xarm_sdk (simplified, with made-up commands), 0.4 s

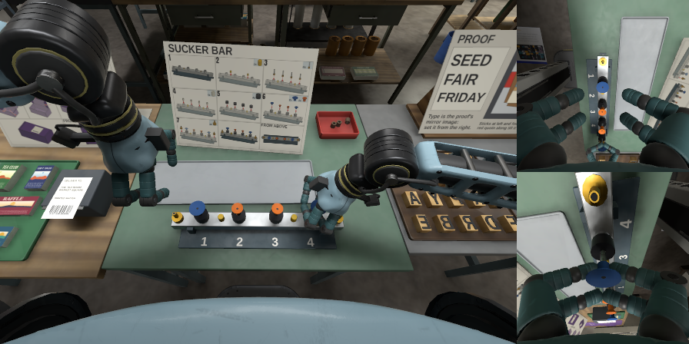R 313 -111 101, 2 37 -93, -99 11 3, 9, tips 19 -12 108, 19 13 108, -19 7 105, -19 -8 105. L 312 171 239, 0 0 -100, 100 0 0, 44, tips 19 30 114, 19 -30 114, -19 -30 114, -19 31 115. Base. Head 0 57. Camera 122 0 562, 54 0 -84, 0 -100 0
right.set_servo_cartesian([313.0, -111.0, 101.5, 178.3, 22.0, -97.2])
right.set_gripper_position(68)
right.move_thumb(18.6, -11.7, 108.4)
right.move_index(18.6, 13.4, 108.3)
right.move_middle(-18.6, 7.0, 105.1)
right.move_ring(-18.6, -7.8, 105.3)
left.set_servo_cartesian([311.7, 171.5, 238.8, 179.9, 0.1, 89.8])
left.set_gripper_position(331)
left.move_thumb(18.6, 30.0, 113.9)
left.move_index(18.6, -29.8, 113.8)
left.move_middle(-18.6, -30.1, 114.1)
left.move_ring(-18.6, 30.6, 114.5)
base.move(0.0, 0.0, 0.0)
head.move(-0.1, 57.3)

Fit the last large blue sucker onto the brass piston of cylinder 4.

right.set_servo_cartesian([313.1, -111.1, 97.5, 178.3, 22.0, -97.1])
right.set_gripper_position(121)
right.move_thumb(18.6, -16.4, 108.7)
right.move_index(18.6, 17.8, 108.6)
right.move_middle(-18.6, 12.0, 105.1)
right.move_ring(-18.6, -12.8, 105.3)
left.set_servo_cartesian([311.7, 171.4, 238.8, 179.9, 0.1, 89.8])
left.move_thumb(18.6, 30.4, 113.9)
left.move_index(18.6, -30.8, 113.6)
left.move_middle(-18.6, -30.4, 114.5)
head.move(-0.2, 57.3)
